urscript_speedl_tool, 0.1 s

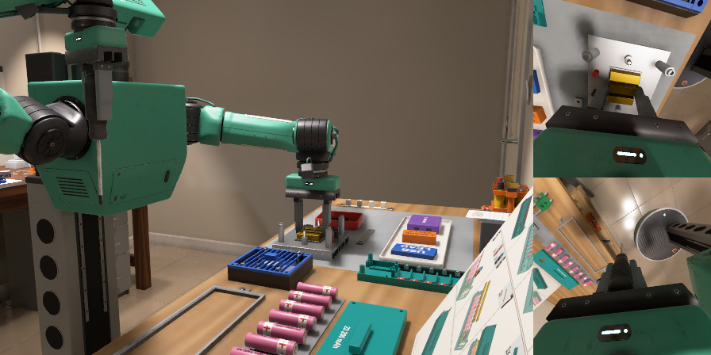R -259 5 710, -1 100 0, -71 -1 70, 29. L 99 268 978, 0 100 0, -92 0 39, 49. Base. Camera 309, 0 15 99, 100 1 0

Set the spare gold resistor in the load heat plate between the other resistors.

speedl(in_tool([0.000, 0.000, 0.000, 0.00, 0.00, 0.00]), a=5) # right
rq_move(255) # right
speedl(in_tool([-0.009, 0.003, 0.001, 0.00, 0.00, 0.00]), a=5) # left
rq_move(107) # left
set_base([0.000, 0.000, 0.00])
